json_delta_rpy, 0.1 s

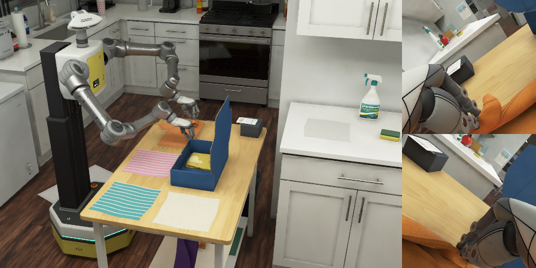R 681 -84 46, 25 -2 -97, 97 -3 25, 0, tips 19 51 132, 27 55 136, 5 46 131, -11 51 132. L 655 130 78, 30 -1 -95, -95 4 -30, 0, tips 17 -43 134, 26 -54 136, 6 -53 135, -11 -51 132. Base. Camera 1223 -2333 1245, -19 87 -45, 98 21 0

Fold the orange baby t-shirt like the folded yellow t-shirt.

{"right": {"position": {"x": -0.6, "y": -0.3, "z": 0.2}}, "left": {"position": {"x": -0.9, "y": -0.2, "z": -0.8}}}
